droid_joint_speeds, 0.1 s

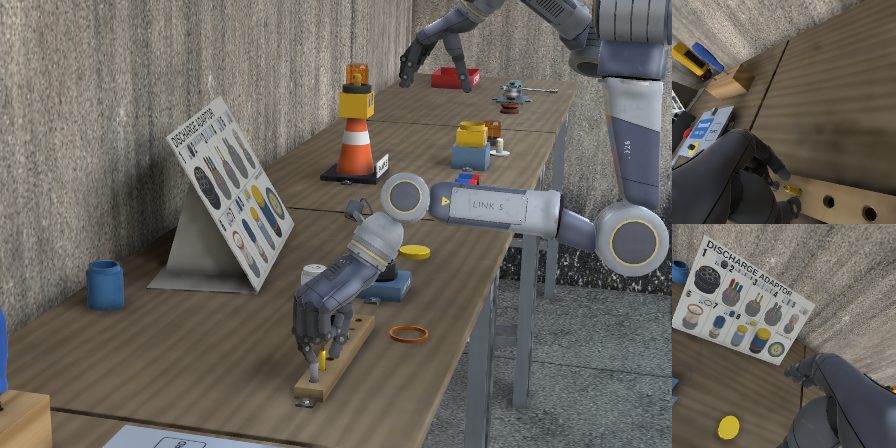R joints 43 66 -66 112 43 -98 49, 494 -163 1191, 0 0 -100, 100 0 0, 96, tips 15 -12 123, 21 106 124, 4 106 125, -13 107 122, -28 104 102. L joints 91 9 -72 91 -12 -63 35, 429 422 907, 0 0 -100, -64 -77 0, 10, tips 15 -29 125, 15 -64 126, 6 -44 74, -10 -40 66, -22 -39 60. Torso joints 751. Base. Camera -190 1706 1494, 41 -87 -27, -90 -43 1

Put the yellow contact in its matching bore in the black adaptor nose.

[0.00, 0.00, 0.00, 0.00, 0.00, 0.00, 0.00, 0.00, 0.000, 0.000, 0.000, 0.000, 0.000, 0.000, 0.000, 0.000, 0.000, 0.000, 0.000, 0.000, 0.000, 0.000, 0.000, 0.00, 0.00, 0.00, 0.00, 0.00, 0.00, 0.00, 0.95, 0.002, -0.063, 0.000, 0.011, 0.058, 0.001, 0.000, 0.000, 0.000, 0.000, 0.000, 0.000, 0.000, 0.000, 0.000, 0.000, 0.000, 0.000, 0.00]
